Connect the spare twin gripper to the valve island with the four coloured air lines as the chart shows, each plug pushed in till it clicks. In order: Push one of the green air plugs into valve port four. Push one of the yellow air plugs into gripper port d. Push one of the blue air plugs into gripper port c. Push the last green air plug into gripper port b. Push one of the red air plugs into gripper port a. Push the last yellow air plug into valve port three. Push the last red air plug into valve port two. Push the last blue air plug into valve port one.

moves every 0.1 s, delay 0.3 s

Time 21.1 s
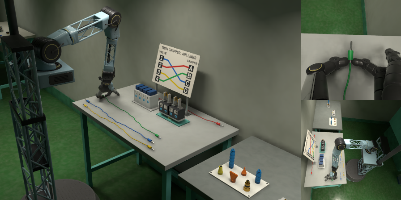C525 R404780881481586548582487556008t500482658i530604672m500513660r470611667e430610816

R518479479502512498500r500491504
R522479474502515496500
R525481470502518495500i500498500
R527483469502519494500e477480509
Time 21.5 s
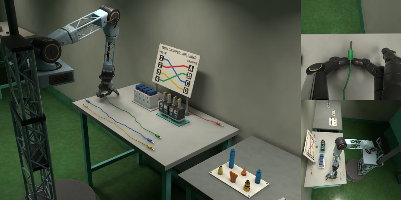C525 R406776879483585550584487552008t500482658i530598675m500513660r470603672e428604816

R529487468501520494500e481485508
R530489468501520494500e485490507
R530492468501520495500e489494506
R531494468500520495500e491497505
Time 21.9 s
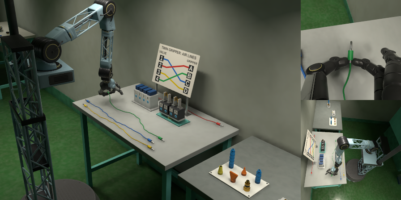C525 R417767866502584555594480528008t500482658i530595676m500513660r470595676e421594818

R532497469499520495500
R533498470499520494500
R534499470499520495500
R535501471498520495500
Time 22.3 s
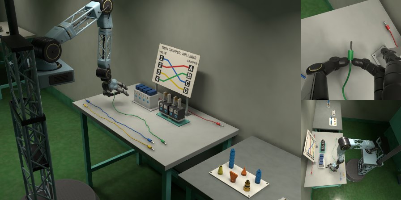C525 R429763853522582552596474501008t500482659i530595676m500513660r470595676e417591819

R536502472498521495500e496505506
R536502472498521496500e494506507
R537502473498520496500e496505506
R538502473497520496500
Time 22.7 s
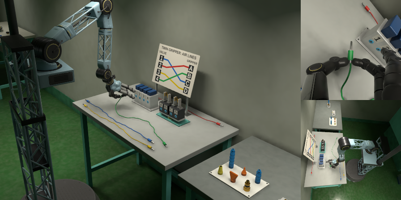C525 R444763840540581542591468475008t500482659i530595676m500513660r470595676e417591820

R536502475497519497500
R534502477497518497500
R531502479497517498500
R528502483497515498500
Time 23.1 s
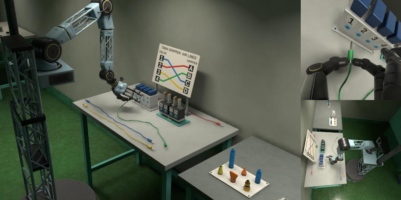C525 R459764828554580526579462451008t500482659i530595676m500513660r470595676e417593821

R521502487497511499500
R515501491497508499500
R510501495498505499500
R507500497499503499500
